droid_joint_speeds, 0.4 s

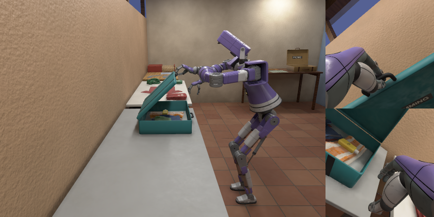R joints 72 91 -64 131 35 -46 64, 450 -326 178, 17 0 -99, 99 0 17, 62, tips 15 8 124, 21 85 125, 4 86 125, -13 87 121. L joints 110 25 -83 112 -6 -86 84, 628 2 412, 83 0 -56, -56 -1 -83, 0, tips 15 -40 124, 21 -50 124, 5 -50 124, -13 -51 122. Torso joints 430. Base. Camera 681 1951 683, 3 -96 -28, -100 -3 -2

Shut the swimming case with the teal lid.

[-0.01, -0.01, -0.01, -0.01, -0.01, 0.00, 0.01, 0.35, 0.000, 0.000, 0.000, 0.000, 0.000, 0.000, 0.000, 0.000, 0.000, 0.000, 0.000, 0.000, -0.17, 0.04, -0.20, 0.25, -0.35, -0.22, 0.14, 1.00, 0.001, -0.004, -0.002, 0.001, -0.003, 0.002, 0.000, 0.000, 0.000, 0.000, 0.000, 0.000, 0.003, 0.000, 0.000, 0.000]
